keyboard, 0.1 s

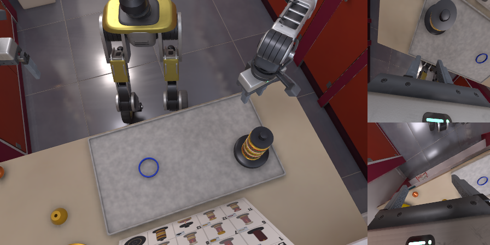R -452 647 417, 0 100 0, 100 0 4, 110. L 200 690 382, 0 100 -1, -86 0 -50, 40. Base. Camera 1738, 1 92 39, 100 -1 0

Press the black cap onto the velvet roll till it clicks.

-
